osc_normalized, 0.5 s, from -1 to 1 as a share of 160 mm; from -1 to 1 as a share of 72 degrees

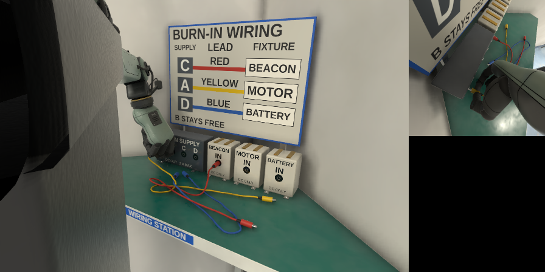R 610 -173 36, 42 17 -89, -67 -60 -44, 0, tips 22 43 128, 27 66 131, 8 54 76, -14 52 67. Base. Camera -172 -136 327, 93 -24 -28, -24 -97 2

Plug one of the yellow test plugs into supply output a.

[0.031, -0.033, -0.002, 0.000, 0.000, 0.000, 1.00, 0.000, -0.025, 0.014, -0.006, 0.018, 0.013, 0.000, 0.000, -0.007, 0.000, 0.000, 0.001, 0.000, 0.000, 0.000]
